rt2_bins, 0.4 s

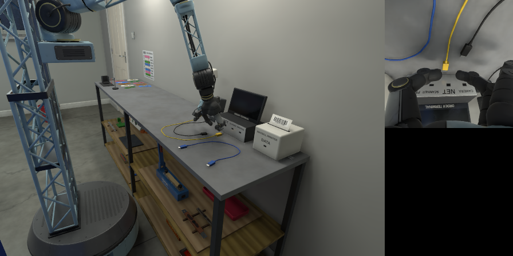R 683 -348 58, 35 13 -93, -16 98 8, 28, tips 0 -27 158, 30 123 159, 0 25 160, -30 123 159. Camera 109 -1228 480, 42 82 -38, 90 -44 2

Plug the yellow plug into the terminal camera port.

0 130 128 126 128 128 128 207 128 128 128 128 128 128 128 128 128 128 128 128
